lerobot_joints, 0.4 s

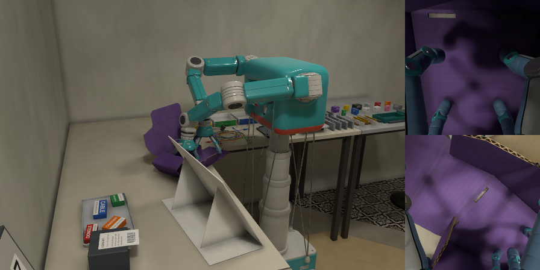R joints 92 26 -103 97 93 -58 59, 381 -38 876, -4 3 -100, 88 48 -2, 126, tips 0 -88 113, 90 0 112, 0 80 119, -92 0 111. L joints 91 11 -109 65 93 -59 -116, 510 32 843, 16 11 -98, 97 -17 14, 85, tips 0 50 124, 49 0 123, 0 -49 123, -50 0 123. Torso joints 490. Base. Camera 888 1508 1538, -28 -90 -34, -95 31 -1
{"right_j1.pos": 92.4, "right_j2.pos": 25.7, "right_j3.pos": -103.4, "right_j4.pos": 97.5, "right_j5.pos": 93.0, "right_j6.pos": -58.0, "right_j7.pos": 58.8, "right_grip.pos": 100, "right_thumb_x.pos": 0.0, "right_thumb_y.pos": -88.1, "right_thumb_z.pos": 113.0, "right_index_x.pos": 90.4, "right_index_y.pos": 0.0, "right_index_z.pos": 112.1, "right_middle_x.pos": 0.0, "right_middle_y.pos": 79.6, "right_middle_z.pos": 119.0, "right_ring_x.pos": -92.1, "right_ring_y.pos": 0.0, "right_ring_z.pos": 110.5, "left_j1.pos": 91.2, "left_j2.pos": 11.4, "left_j3.pos": -109.3, "left_j4.pos": 64.6, "left_j5.pos": 93.2, "left_j6.pos": -59.5, "left_j7.pos": -116.5, "left_grip.pos": 68, "left_thumb_x.pos": 0.0, "left_thumb_y.pos": 49.5, "left_thumb_z.pos": 123.6, "left_index_x.pos": 49.4, "left_index_y.pos": 0.0, "left_index_z.pos": 123.0, "left_middle_x.pos": 0.0, "left_middle_y.pos": -49.3, "left_middle_z.pos": 123.1, "left_ring_x.pos": -49.6, "left_ring_y.pos": 0.0, "left_ring_z.pos": 123.4, "t1.pos": 489.8, "forward.pos": 0.0, "left.pos": 0.0, "turn_left.pos": 0.0}

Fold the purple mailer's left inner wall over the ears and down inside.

{"right_j1.pos": 92.7, "right_j2.pos": 25.9, "right_j3.pos": -103.9, "right_j4.pos": 97.2, "right_j5.pos": 92.8, "right_j6.pos": -58.8, "right_j7.pos": 58.6, "right_grip.pos": 100, "right_thumb_x.pos": 0.0, "right_thumb_y.pos": -81.5, "right_thumb_z.pos": 117.8, "right_index_x.pos": 90.4, "right_index_y.pos": 0.0, "right_index_z.pos": 111.9, "right_middle_x.pos": 0.0, "right_middle_y.pos": 77.8, "right_middle_z.pos": 119.8, "right_ring_x.pos": -81.9, "right_ring_y.pos": 0.0, "right_ring_z.pos": 118.1, "left_j1.pos": 90.4, "left_j2.pos": 10.3, "left_j3.pos": -110.4, "left_j4.pos": 63.9, "left_j5.pos": 91.9, "left_j6.pos": -58.7, "left_j7.pos": -115.2, "left_grip.pos": 72, "left_thumb_x.pos": 0.0, "left_thumb_y.pos": 49.7, "left_thumb_z.pos": 123.6, "left_index_x.pos": 49.4, "left_index_y.pos": 0.0, "left_index_z.pos": 123.5, "left_middle_x.pos": 0.0, "left_middle_y.pos": -54.3, "left_middle_z.pos": 124.1, "left_ring_x.pos": -54.3, "left_ring_y.pos": 0.0, "left_ring_z.pos": 123.1, "t1.pos": 489.3, "forward.pos": -0.1, "left.pos": 0.0, "turn_left.pos": 0.0}
